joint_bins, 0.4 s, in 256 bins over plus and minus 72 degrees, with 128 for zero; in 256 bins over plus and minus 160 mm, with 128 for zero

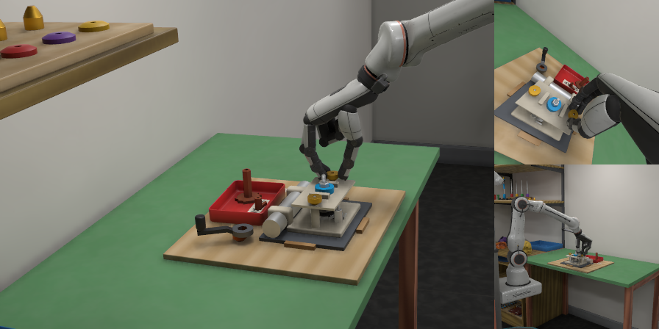R joints 15 -1 116 18 39 -54, 597 -59 106, 0 1 -100, 98 18 0, 18, tips 22 45 177, 34 84 178, 9 85 178, -14 61 80, -32 60 73. Torso joints 324. Base. Camera -66 1254 659, 52 -78 -34, -84 -53 -6

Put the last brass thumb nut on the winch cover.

128 128 128 128 128 128 47 127 119 130 129 134 129 128 133 130 128 128 128 128 128 128 128 128 128 128
